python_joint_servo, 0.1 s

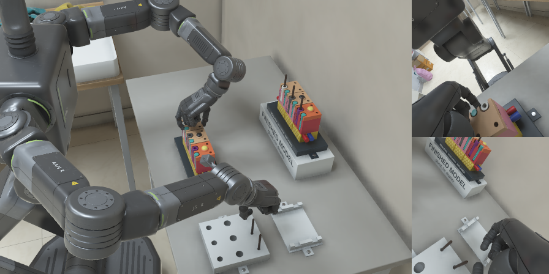R joints 107 56 -120 95 93 -34 6, 548 -263 123, 0 1 -100, 85 53 1, 10, tips 17 29 107, 18 65 107, 6 43 74, -10 40 66, -22 39 60. L joints 94 22 -103 79 127 -94 -114, 410 85 120, -1 1 -100, 98 19 -1, 31, tips 15 -16 124, 14 -80 124, 6 -45 63, -10 -43 56, -22 -42 51. Torso joints 278. Base. Camera 381 -965 1037, 5 73 -68, 100 -7 -1
right.servo_j([1.864, 0.974, -2.094, 1.653, 1.625, -0.585, 0.107])
right.gripper.move(0.010)
right.move_thumb(0.017, 0.029, 0.107)
right.move_index(0.018, 0.065, 0.107)
right.move_middle(0.006, 0.043, 0.074)
right.move_ring(-0.010, 0.040, 0.066)
right.move_little(-0.022, 0.039, 0.060)
left.servo_j([1.642, 0.377, -1.798, 1.382, 2.222, -1.634, -1.998])
left.gripper.move(0.031)
left.move_thumb(0.015, -0.016, 0.124)
left.move_index(0.014, -0.080, 0.124)
left.move_middle(0.006, -0.045, 0.063)
left.move_ring(-0.010, -0.043, 0.056)
left.move_little(-0.022, -0.042, 0.051)
torso.move(0.278)
base.move(0.000, 0.000, 0.000)

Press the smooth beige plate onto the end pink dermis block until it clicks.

right.servo_j([1.869, 0.979, -2.095, 1.661, 1.620, -0.587, 0.112])
right.move_index(0.017, 0.065, 0.108)
right.move_little(-0.021, 0.039, 0.059)
left.servo_j([1.647, 0.380, -1.799, 1.394, 2.232, -1.633, -1.990])
left.gripper.move(0.016)
left.move_thumb(0.021, -0.064, 0.105)
left.move_index(0.023, -0.028, 0.103)
left.move_middle(0.006, -0.045, 0.062)
left.move_little(-0.022, -0.041, 0.051)
